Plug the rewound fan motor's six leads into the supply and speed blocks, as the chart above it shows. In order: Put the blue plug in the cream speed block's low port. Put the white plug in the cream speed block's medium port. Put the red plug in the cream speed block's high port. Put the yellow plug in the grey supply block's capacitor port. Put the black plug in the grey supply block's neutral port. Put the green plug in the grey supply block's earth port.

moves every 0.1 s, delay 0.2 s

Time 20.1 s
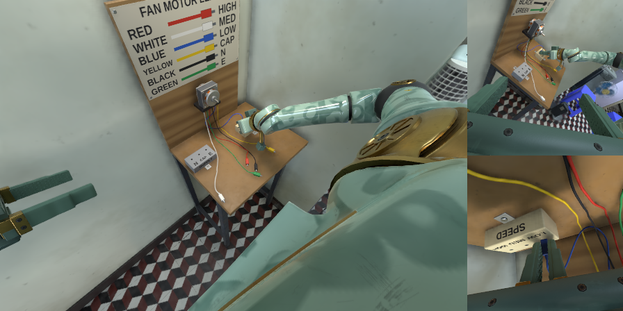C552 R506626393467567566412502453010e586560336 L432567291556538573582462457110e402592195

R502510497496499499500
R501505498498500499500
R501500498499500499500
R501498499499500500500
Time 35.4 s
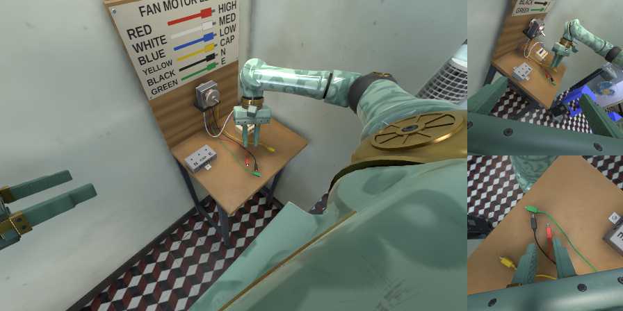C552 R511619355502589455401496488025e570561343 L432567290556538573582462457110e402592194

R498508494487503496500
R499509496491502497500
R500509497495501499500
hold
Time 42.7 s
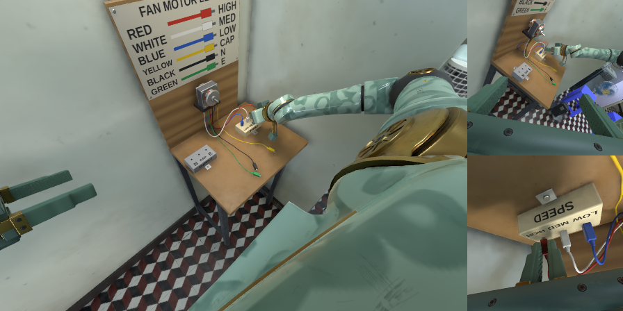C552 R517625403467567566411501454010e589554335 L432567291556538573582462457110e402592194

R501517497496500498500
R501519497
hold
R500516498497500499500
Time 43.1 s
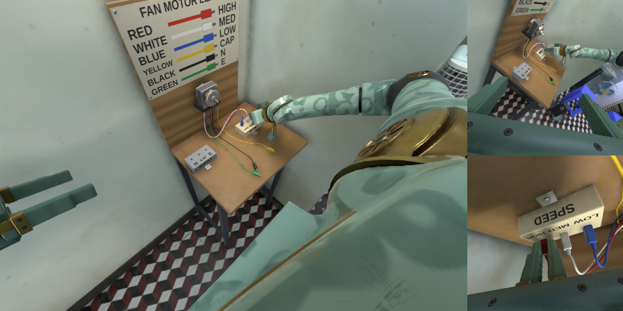C552 R517626404467568566411502454010e589555336 L432567291556538573582462457110e402592195

R500511498498500499500
R500506499499500500500
R500501499
R500499500500499500500
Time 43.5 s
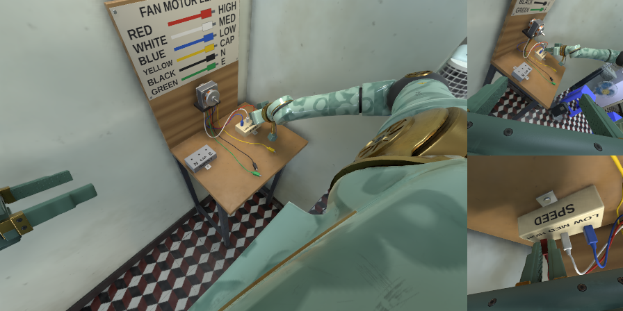C552 R517626403467567567411502454010e590554335 L432567291556538573582462457110e402592195

R500497500
R500497500501500501500
hold
hold
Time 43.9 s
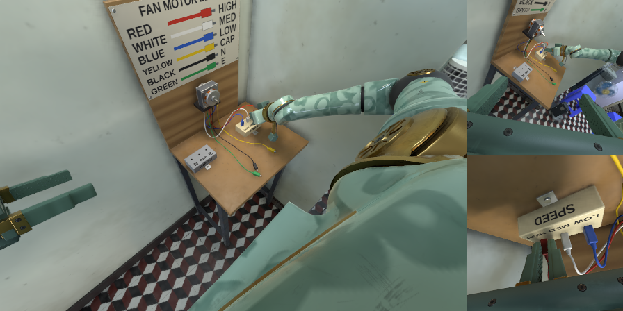C552 R518625403466567566411501454010e590553334 L432567290556538573582462457110e402592194

R499500500
R500503500
R500502500
R500501500500500500510
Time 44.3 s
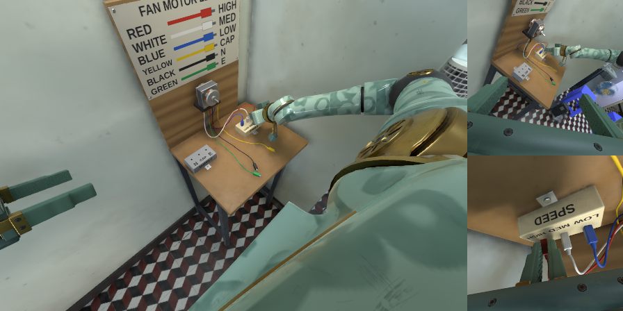C552 R517626403466566567411501454010e590554334 L432567290556538573582462457110e402592194

R500501500499500500509
hold
R500500499500500500500
R501499498
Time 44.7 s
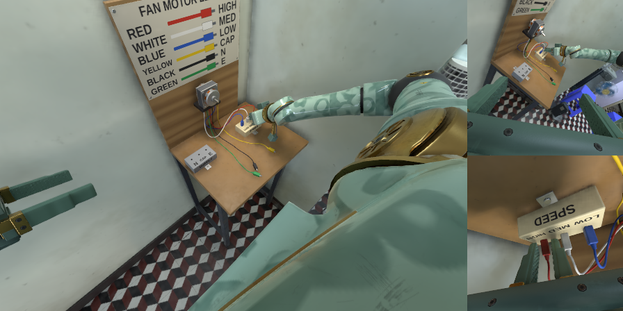C552 R517626403466566567411501454019e590554334 L432567290556538573582462457110e402592194

R503496494
R506492488499500499500
R509490482495499496500
R511491478491497492500
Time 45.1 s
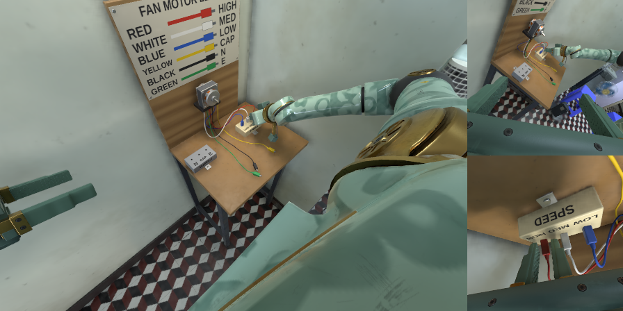C552 R518625401466567567411501454019e591551334 L432567290556538573582462457110e402592194

R510492479488496490500
R509494481486496489500
R508495482486496488500
R508495483486496488510
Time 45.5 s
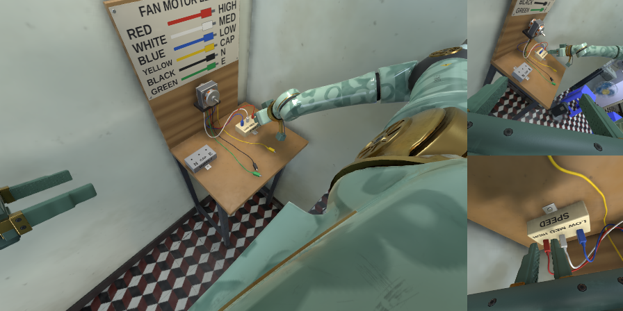C552 R522621393473579555414505450019e593541334 L432567290556538573582462457110e402592194

R507495483485496488500
R506495482485496488500
R506495483485495488500
R507496484485495488500
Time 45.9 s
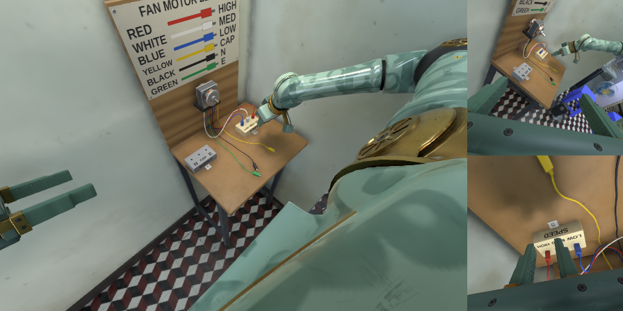C552 R526619385486593535418509444029e592541335 L432567290556538573582462457110e402592194

R506497484486496488500
R505498485486496488500
R505499486485496488500
R505499486485496488500
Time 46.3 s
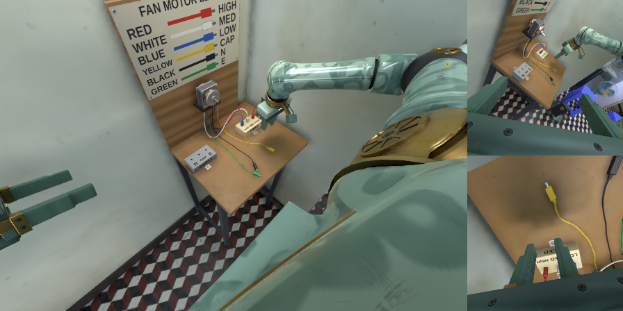C552 R529617378502599514423511437029e589548337 L432567290556538573582462457110e402592194

R505500487486496488500
R505501488486496488500
R504502489486496488500
R503502490486496487500
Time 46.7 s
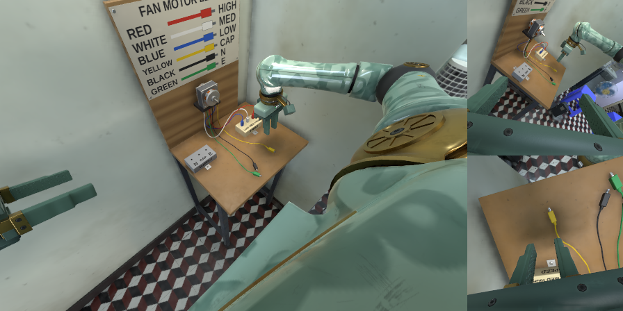C552 R531617372519598493429509430029e581555340 L432567290556538573582462457110e402592194

R503503491486495487500
R504505492486496488500
R504507493487496489500
R503508495489496490500e477501508
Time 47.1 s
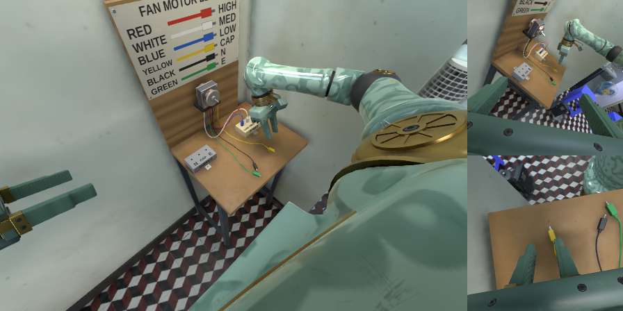C552 R533619368538589474435505424029e570559344 L432567290556538573582462457110e402592194

R501508497493498493500e482500506
R501508498496499496500e489502503
R501506499e495502501
hold
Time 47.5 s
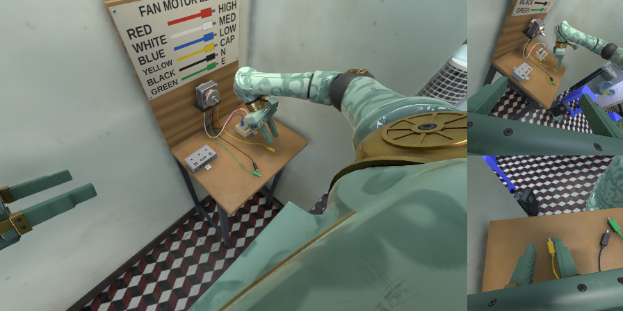C552 R534623366550579463439502421029e562560346 L432567290556538573582462457110e402592194

hold
R500499499
R500500499
R500502499
R501505498
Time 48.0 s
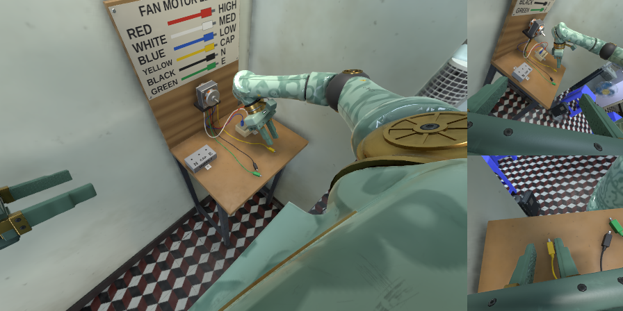C552 R534624366550578463439502421029e562560346 L432567290556538573582462457110e402592194

R501511497499500500500e498502500
R500516497
R499517498499500501500
R500517498
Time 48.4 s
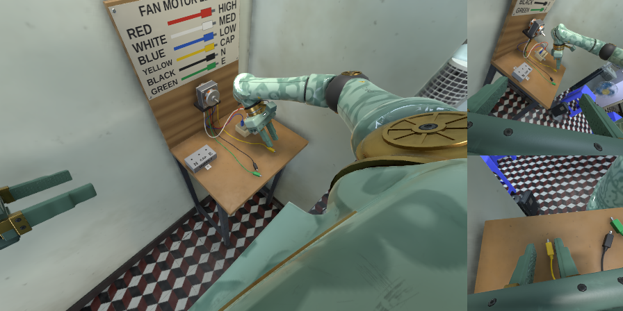C552 R534627365550577462439501421029e561562346 L432567290556538573582462457110e402592194

R501512499
R500507499
R500503500
hold
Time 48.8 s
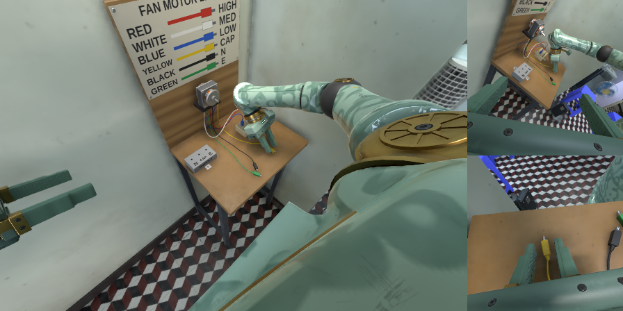C552 R534634364550578461439500421029e559565345 L432567290556538573582462457110e402592194

hold
R500499499500500500471
hold
hold
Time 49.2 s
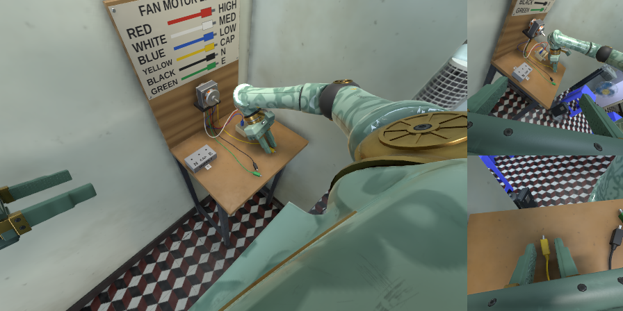C552 R534634364550578461439500421018e559565345 L432567290556538573582462457110e402592194

R501500500
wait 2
R500494499
R498487499501500501500
R493480497504500504500
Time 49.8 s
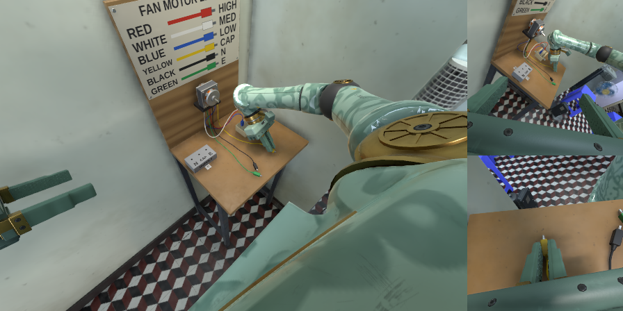C552 R534634364550578461439500421010e560565345 L432567290556538573582462457110e402592194

R489477495506500508500
R487479494508500512500
R485484493509501513500
R482487492510501514500
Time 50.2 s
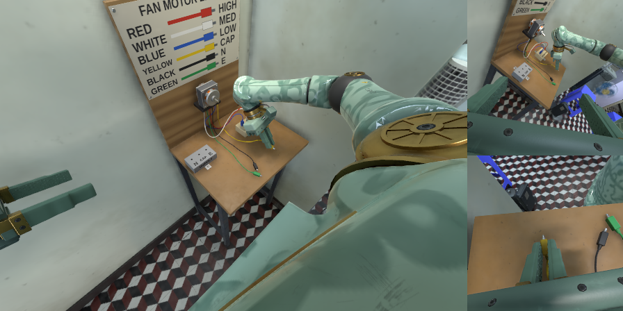C552 R530625363543584468439500421010e567559345 L432567290556538573582462457110e402592194

R480488492511500514500
R479489492510500514500
R477490491510500514500
R476492491510500514500
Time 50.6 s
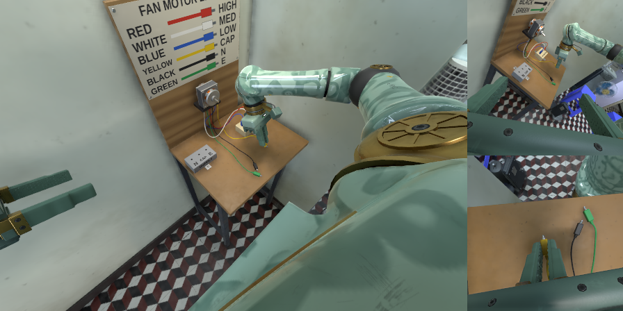C552 R522620360524596483439501421010e575555343 L432567290556538573582462457110e402592194

R475492492510500514500
R473493491511500514500
R472494491511501514500
R472495492510500515500
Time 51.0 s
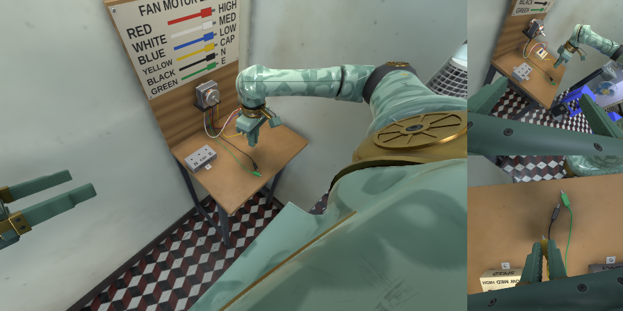C552 R511616356503600499439501421010e579553342 L432567290556538573582462457110e402592194

R472496493510500515500
R472497493511500514500
R471498493511500514500
R471498494511500514500
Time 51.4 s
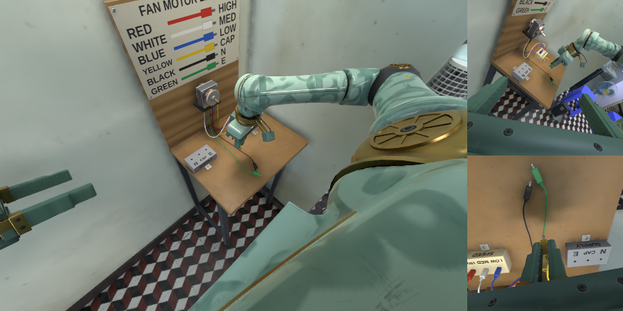C552 R498615353482597515438500421010e580556341 L432567290556538573582462457110e402592194

R472499496511500514500
R473500497511500514500
R473500498510500514500
R474501500510500515500
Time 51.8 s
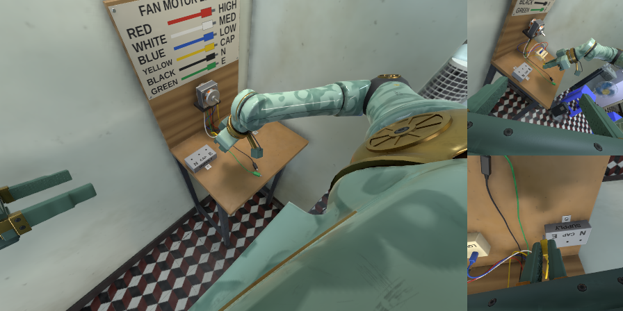C552 R486614350462587530438501421010e577562340 L432567290556538573582462457110e402592194

R476502502511500514500
R476503504511500513500
R476503506509500511500
R482503507506500507500
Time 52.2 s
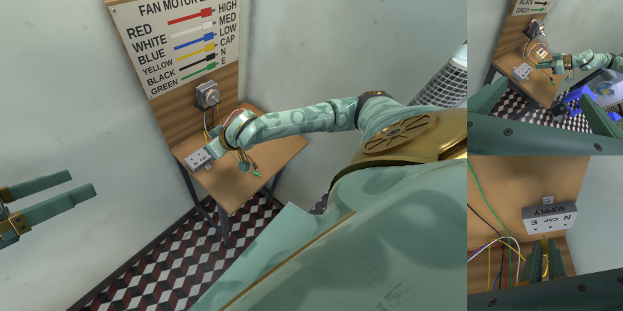C552 R474615351445572543439500421010e575571336 L432567290556538573582462457110e402592194

R488503507
R494502504501500501500
hold
hold
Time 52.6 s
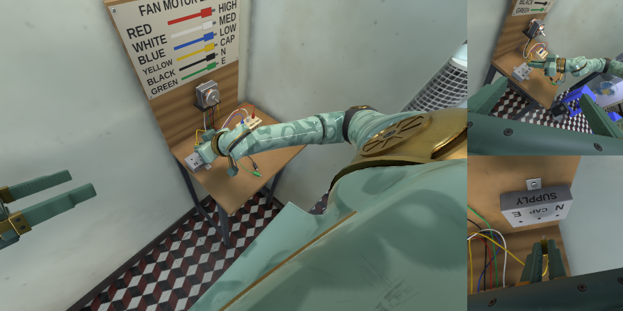C552 R467617353439563548439500421010e571576335 L432567290556538573582462457110e402592194

hold
R500502501
R501506501
R501510501500501499500
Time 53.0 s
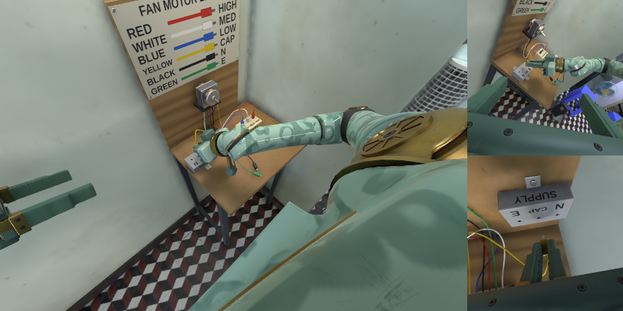C552 R467617354439563548439500421010e571576335 L432567290556538573582462457110e402592194

R501512500501501499500
R501512500
R501510500
R500507500
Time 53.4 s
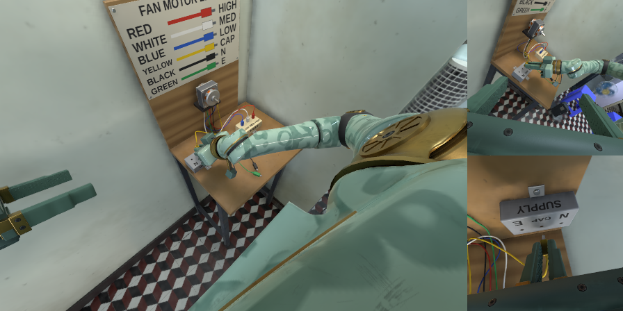C552 R467622354440563549438502422010e571578334 L432567290556538573582462457110e402592194

R500504500
R500504499
R501505499499500499500
R501506499
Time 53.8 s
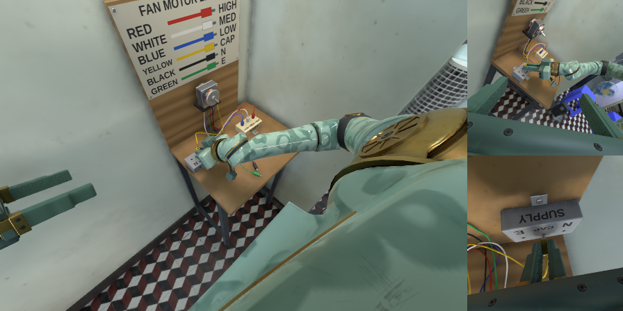C552 R467625354440563549438502422010e571580333 L432567290556538573582462457110e402592194

R501508499499500498500
R502511499498500497500
R502513499
R503514499497500497500
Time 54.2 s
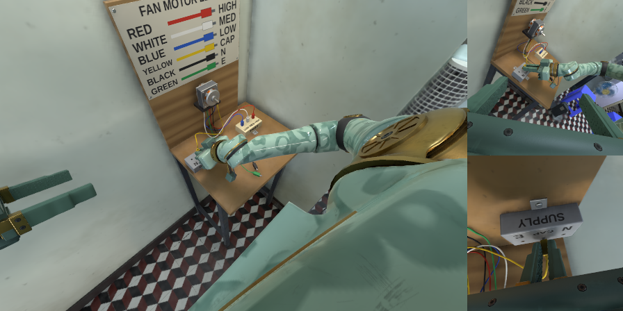C552 R467626354440564548438502421010e570580333 L432567290556538573582462457110e402592194

R503516499497500496500
R503518498497500495500
R503519498496500495500
R503515499496500496500
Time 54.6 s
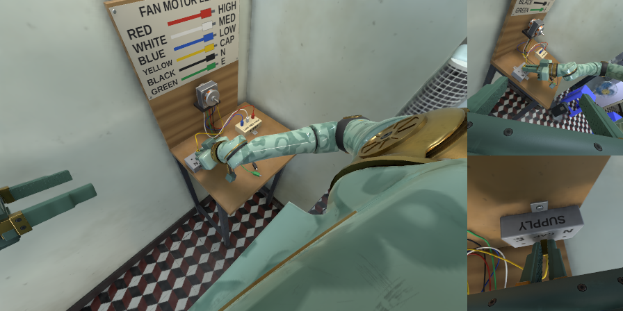C552 R466627355440563549438502421010e570581333 L432567291556538573582462457110e402592195

R502510499497500497500
R501506500498500498500
R501502500499500499500
R501499500
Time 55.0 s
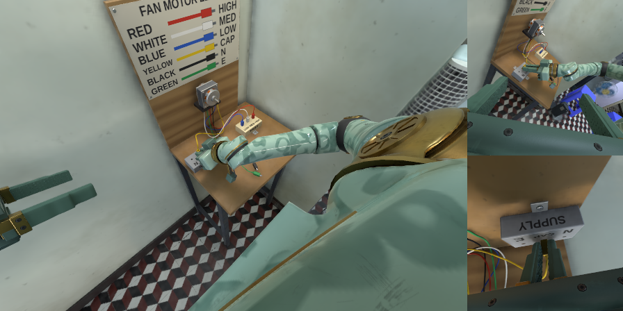C552 R467627354440563549438502421010e570581332 L432567290556538573582462457110e402592194

R501498500500500500500
hold
hold
hold
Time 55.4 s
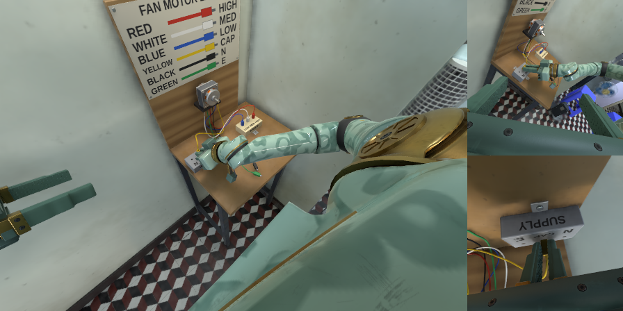C552 R467627354439563549438502421010e571580332 L432567290556538573582462457110e402592194

R501501500
R501503500
hold
R501501500499500499510
R501501500499500499509
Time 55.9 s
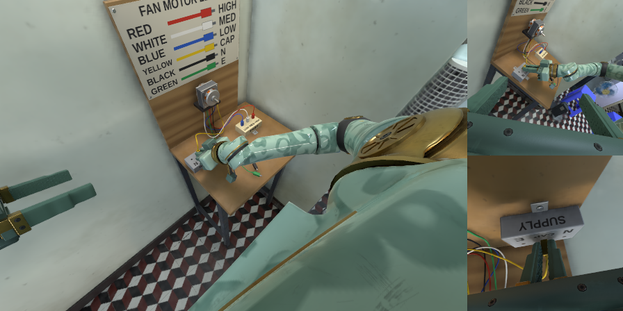C552 R467627354439562549438502421010e571581332 L432567290556538573582462457110e402592194

hold
hold
R501499499
R505496497
R511492493499501499500
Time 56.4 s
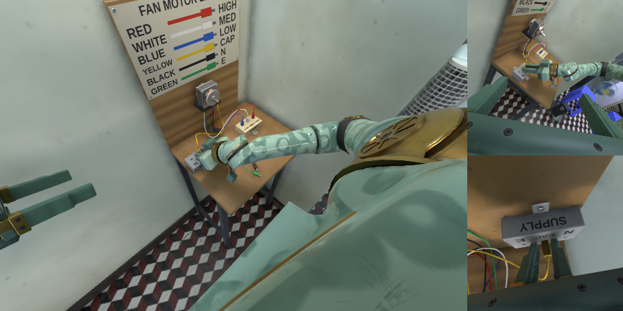C552 R467627354440563548438501421019e571580332 L432567290556538573582462457110e402592194

R518491490495502496500
R523491490491503493500
R522492491487504492500
R520494493486505490500
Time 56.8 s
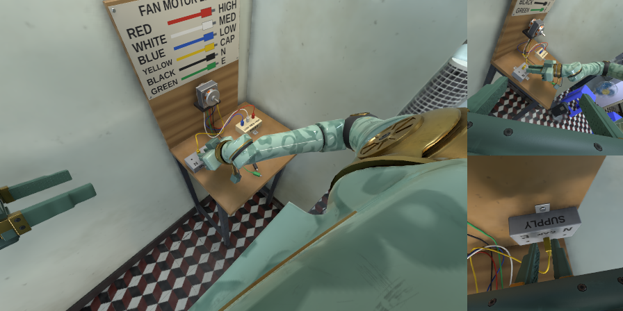C552 R473624351443568546437500423019e575575333 L432567290556538573582462457110e402592194

R520494495485505489500e501481510
R520495495485505489510e501480510
R521495495485505490500
R521495496485505490500
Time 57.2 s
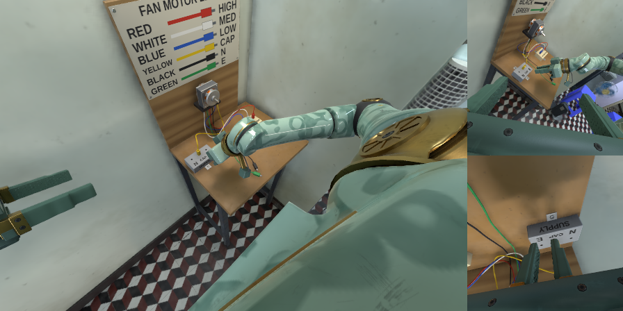C552 R482621348457584534431494428024e577568337 L432567290556538573582462457110e402592194

R521496498485505489500
R521496498485505489500
R521496498485506489500
R520497498485506489500
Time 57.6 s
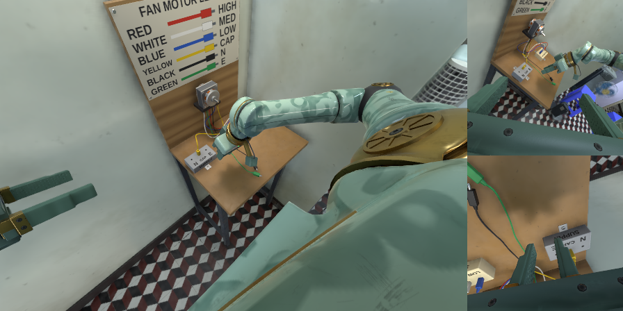C552 R491619347473595517424490436029e578561340 L432567290556538573582462457110e402592194

R520498499485505489500
R520498499485505490500
R519499499485505490500
R518500499485505489500
